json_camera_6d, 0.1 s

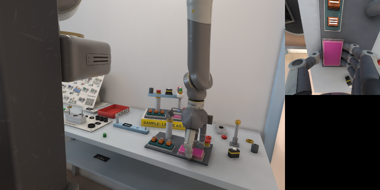R 194 215 706, -2 97 24, 46 -21 86, 55, tips 0 -40 175, 30 38 178, 0 38 178, -30 38 178. Base. Camera 385, 4 -98 -21
{"arm": {"position": [0.194, 0.215, 0.706], "rotation": [-0.889, -0.129, 0.439, 0.457, -0.208, 0.865], "gripper": 0.055, "thumb": [0.000, -0.040, 0.175], "index": [0.030, 0.038, 0.178], "middle": [0.000, 0.038, 0.178], "ring": [-0.030, 0.038, 0.178]}, "base": [0.000, 0.000, 0.000]}

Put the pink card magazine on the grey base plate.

{"arm": {"position": [0.194, 0.209, 0.705], "rotation": [-0.890, -0.130, 0.438, 0.456, -0.212, 0.864], "gripper": 0.061, "thumb": [0.000, -0.044, 0.175], "index": [0.030, 0.042, 0.178], "middle": [0.000, 0.042, 0.178], "ring": [-0.030, 0.042, 0.178]}, "base": [0.000, 0.000, 0.000]}
